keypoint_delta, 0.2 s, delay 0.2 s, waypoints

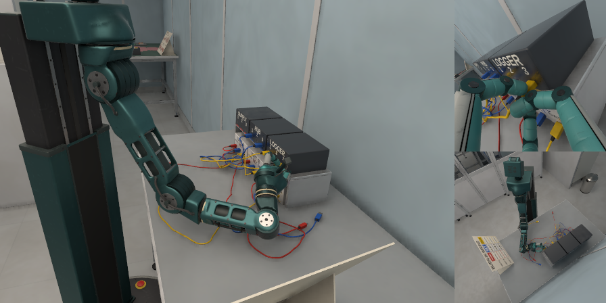R 185 459 879, 41 3 91, 45 86 -23, 12, tips 0 -13 138, -15 -9 117, -11 6 138. Base. Camera 596, 1 42 91, 100 -3 0

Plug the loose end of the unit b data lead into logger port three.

R506501502505504498501496499t500520484i506504507m525485476 B500500500
